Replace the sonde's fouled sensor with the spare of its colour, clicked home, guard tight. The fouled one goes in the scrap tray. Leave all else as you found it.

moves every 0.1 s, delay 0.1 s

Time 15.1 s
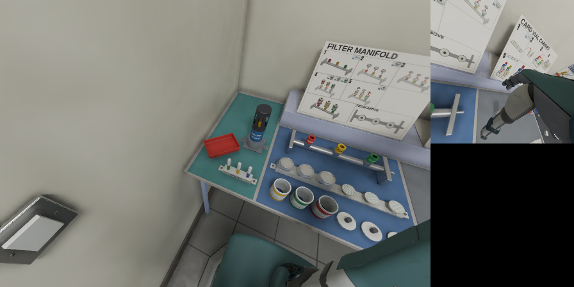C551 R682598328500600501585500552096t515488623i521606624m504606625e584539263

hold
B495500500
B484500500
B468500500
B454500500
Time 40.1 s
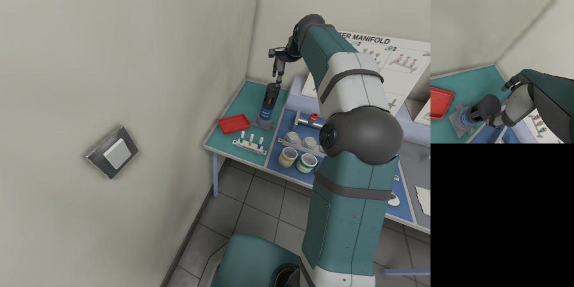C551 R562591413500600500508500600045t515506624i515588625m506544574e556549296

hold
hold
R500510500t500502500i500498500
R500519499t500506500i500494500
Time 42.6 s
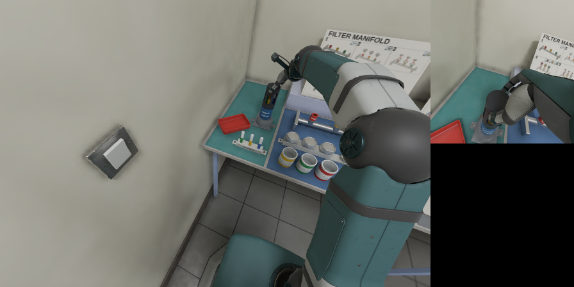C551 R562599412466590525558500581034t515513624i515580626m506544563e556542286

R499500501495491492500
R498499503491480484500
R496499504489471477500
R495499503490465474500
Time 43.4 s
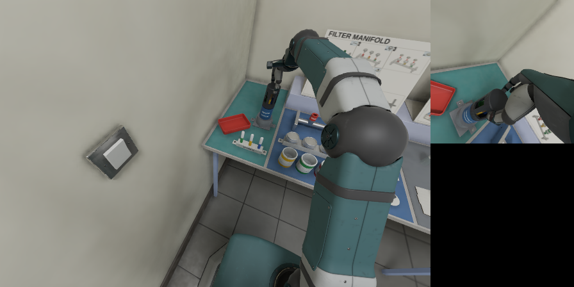C551 R562599413513599502489499599034t517513624i515580626m506545563e555547294

R495502496510464470500
R496503495514468470500
R497503495516474473500
R498503495516480476500
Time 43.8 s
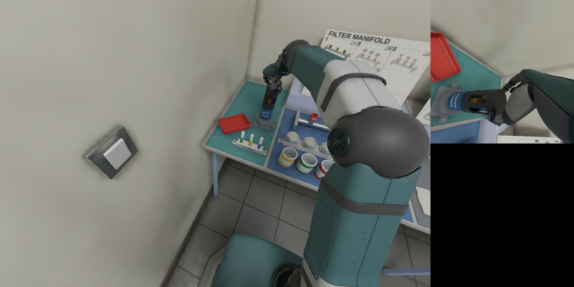C551 R561599412543586527448499585034t515513624i515580626m506545563e553543287

R499503497514486482500
R499502497512491487500
R500500499507495493500
R500497500
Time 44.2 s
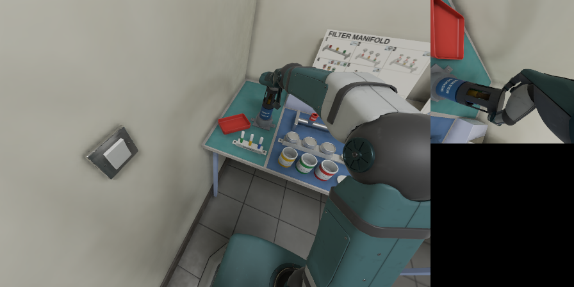C551 R561599412555563555429500571034t515513624i515580626m506545563e552538279

hold
R501499500500500500500
hold
hold
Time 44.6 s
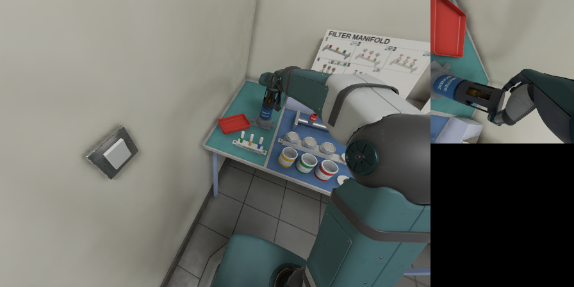C551 R561598412555562556429500571034t515513624i515580626m506545563e552538279

R501497501495504506500
R501494502490507511500
R501492503488510514500
R501490502489510513500
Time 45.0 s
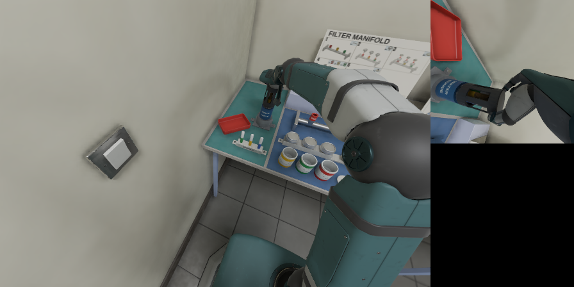C551 R561597412552572546434500575034t515513624i515580626m506545563e552539281

R501487501492508510500
R501486501495505506500
R501490501
hold
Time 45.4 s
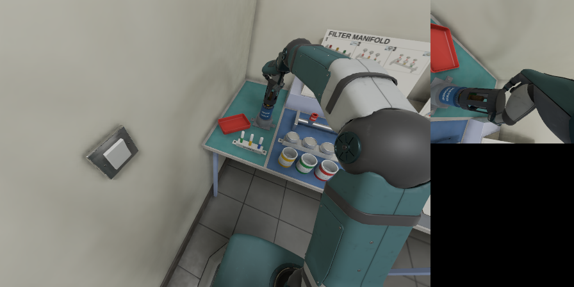C551 R561593412547582533442500581034t515513624i515580626m506545563e553541285

hold
hold
R500483499
R500467500
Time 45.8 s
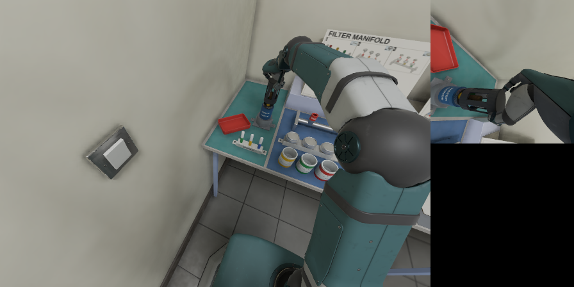C551 R561591412547582533442500581034t515513624i515580626m506545563e553541284

R499457500
R498461503
R494470511500499500500
R488483521500498500500
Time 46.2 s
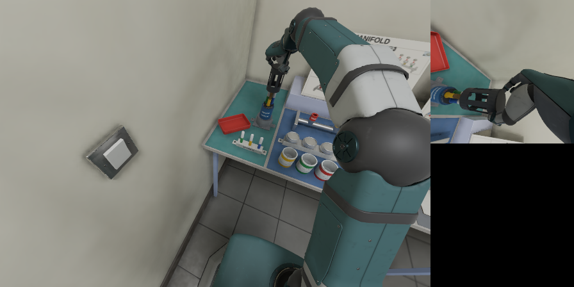C551 R560575414547582534441500581034t515513624i515580626m506545563e553543287

R481498535500497500500
R476509543500496500500
R475521543501496500500
R477530538501497500500
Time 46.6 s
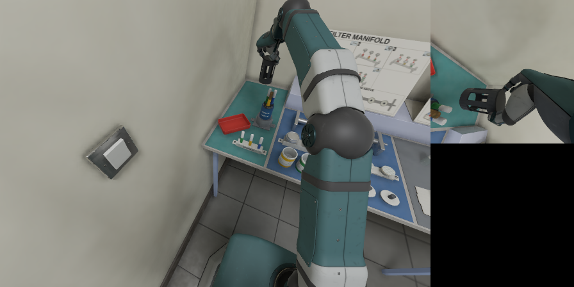C551 R551578429545582535437501578034t515513624i515580626m506545563e550557305

R483540530501497500500
R486551523
R490556516
R493557510501499500500
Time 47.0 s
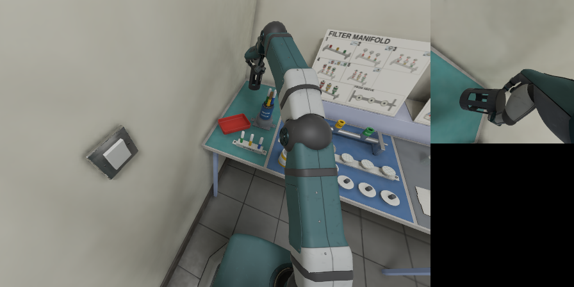C551 R545597439544582537435500576034t515513624i515580626m506545563e548567313

R496557507
R497555504
R498548502
R499539501
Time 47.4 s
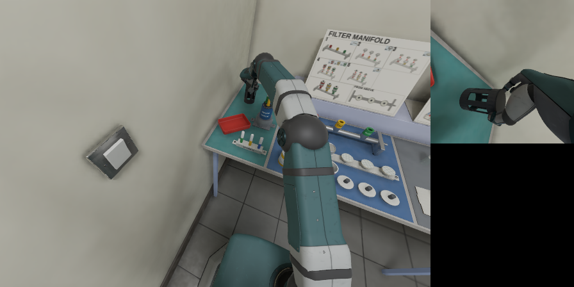C551 R543620442543582537435500576034t515513624i515580626m506545563e547569314

R499529500
R499521499
R499510499
hold
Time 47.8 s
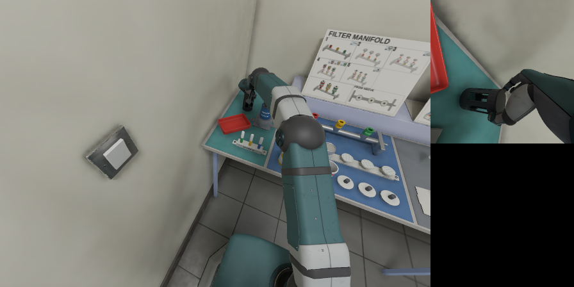C551 R543629442543582537435500576034t515513624i515580626m506545563e547570315

R500500500
hold
Rt500512499i502487499
Rt500504500i500496500
Rt500499500i500501500
Rt500497500i499503500
Rt500495500i500505500
Rt500493500i500507500m500499505
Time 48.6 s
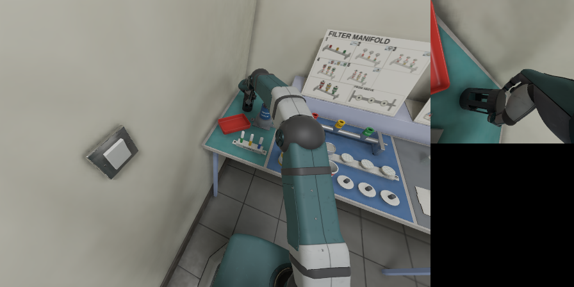C551 R543629442543582537435500576038t514511624i515582626m506545563e547570315

Rt501495500m500499506
Ri500502500m500500506
Rm500500506
R500499500m500500505
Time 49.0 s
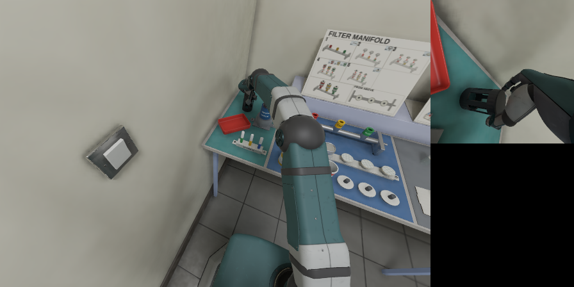C551 R543629442543582537435500576046t515505625i515588626m506544568e547570315

R500497500t500501500m500499504
R500488500
R500476499t499505500i500496500m500500501
R501462497501500499500t499511500i500490500m500500501
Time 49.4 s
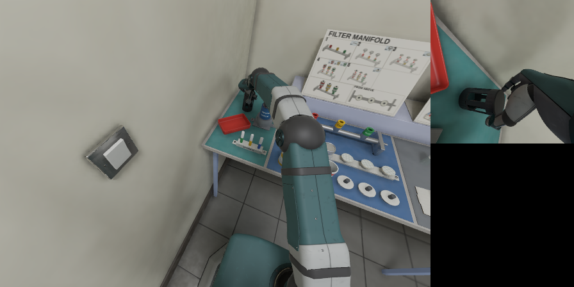C551 R543626442543582538435500576045t515506624i515588626m506543573e547569314

R503453494501499499500t500511500i500490500
R506448487503498497500t500510500i500490500
R510451479505497496500t500509500i500487500
R515460468507496493500t500509500i500486500
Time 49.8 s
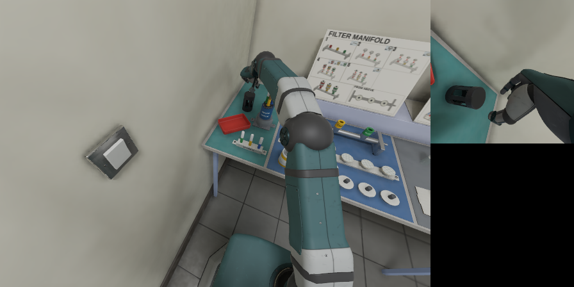C551 R544609439544580540434500575029t515516625i515577626m506543574e548563310

R519472459509496491500t500509500i500493500
R522486452510495490500t500501500i500496499
R522495451510496489500t501504499i501492498m500500499
R520501457509497489500t500504500i500497500m499500500
